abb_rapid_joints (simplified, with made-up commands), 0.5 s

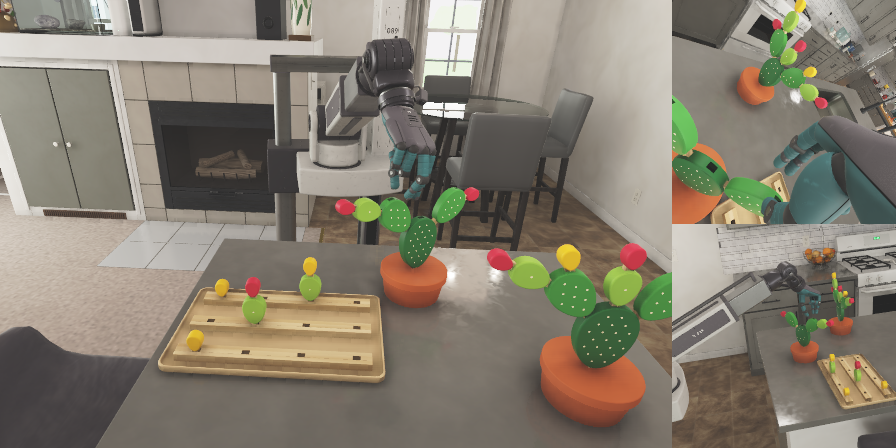R joints -1 112 142 4 -77 -25, 728 30 243, 3 -19 -98, 92 39 -4, 33, tips 15 23 122, 24 71 123, 6 72 123, -8 30 71, -18 31 64. Torso joints 625. Base. Camera 1416 -187 507, -89 12 -43, 13 99 2
MoveAbsJ [-1.0,112.4,142.3,4.4,-76.7,-25.2], v10, fine, tool0;
g_MoveTo 33.4;
Set_thumb [15.4,22.8,122.2];
Set_index [23.6,70.7,123.4];
Set_middle [6.1,71.6,123.0];
Set_ring [-8.1,30.1,70.9];
Set_little [-17.6,30.6,63.7];
Set_torso [624.9];
Set_base [0.0,0.0,0.0];

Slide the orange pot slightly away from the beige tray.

MoveAbsJ [-2.2,111.3,262.2,0.5,-94.2,-20.7], v1000, fine, tool0;
g_MoveTo 16.7;
Set_thumb [15.5,31.2,122.2];
Set_index [23.6,58.7,122.3];
Set_middle [6.1,64.6,122.8];
Set_ring [-9.1,31.1,77.9];
Set_little [-17.6,32.6,70.7];
Set_base [0.0,-0.1,0.0];
